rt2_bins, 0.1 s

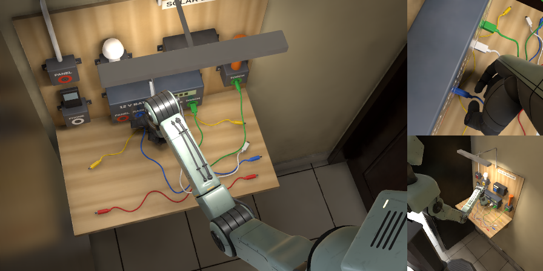R 717 -64 994, 50 43 -75, -37 -67 -64, 8, tips 22 37 128, 24 76 130, 8 52 89, -13 48 79. Base. Camera 134 317 2405, 29 -32 -90, -64 -76 7

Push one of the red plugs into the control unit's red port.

0 124 127 131 128 128 128 234 128 128 128 128 128 128 128 128 128 128 128 128 128 128 128
